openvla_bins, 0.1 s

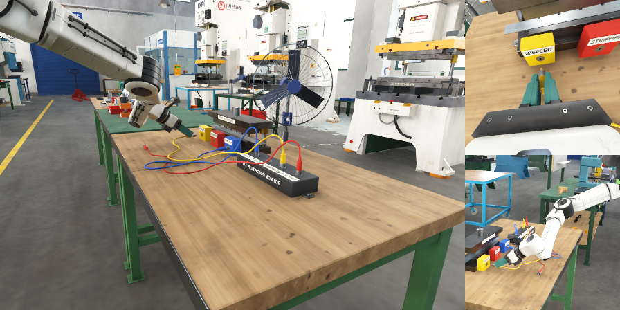R -193 -96 1246, 68 48 55, 49 25 -83, 13. Base. Camera 295, 1 -96 -28

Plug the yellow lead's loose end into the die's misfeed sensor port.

131 128 130 128 128 128 1 128 128 128
